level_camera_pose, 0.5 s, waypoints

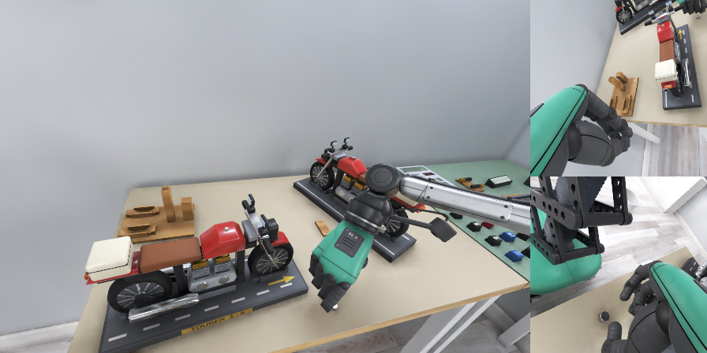R 156 398 240, 0 100 -1, -67 -1 -74, 17, tips 17 25 106, 17 70 107, 6 43 75, -10 40 66, -22 39 60. L -375 144 167, 1 100 0, -65 0 -76, 0, tips 15 -42 124, 24 -50 126, 6 -49 124, -10 -42 60, -21 -40 54. Base. Camera 432, 4 53 85, 100 -7 0
R539600310500600499433499426017t500500500i500500500m500500500r500500500l500500500 L406536292501600500435500424000t500500500i500500500m500500500r500500500l500500500 B500500500

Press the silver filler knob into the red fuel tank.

R539608310500600500433500426017t501500500 Lt500497499i499502499m500501500
